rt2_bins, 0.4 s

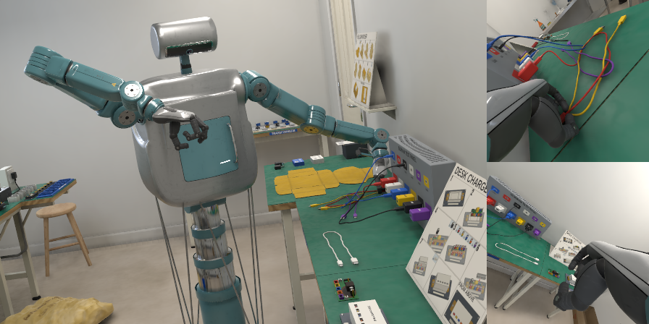R 424 -151 1171, 18 19 -96, 68 68 26, 18, tips 17 24 106, 17 70 108, 7 44 74. L 171 651 794, 0 -1 -100, -80 59 0, 2, tips 18 -35 105, 19 -60 106, 6 -44 64. Base. Camera 1900 -671 1424, -90 40 -20, 43 89 -15

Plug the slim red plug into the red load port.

0 128 128 128 128 128 128 206 128 128 128 128 128 128 128 128 128 128 128 128 128 128 128 255 128 127 127 128 129 128 128 127 127 128 128 128
